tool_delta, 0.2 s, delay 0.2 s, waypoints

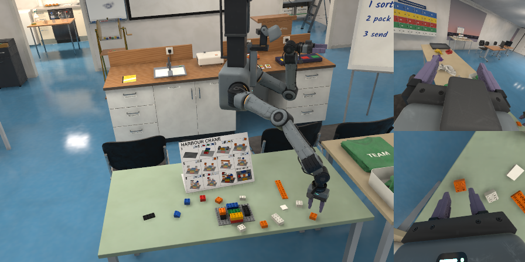R 531 1182 1224, 0 100 0, -83 0 56, 43. L 749 592 1973, 91 -2 -42, -42 -3 -91, 94. Base. Camera 2014, -3 50 87, 100 6 0

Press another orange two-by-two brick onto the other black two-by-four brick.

R501501500 L499501499501499499500 B499500500
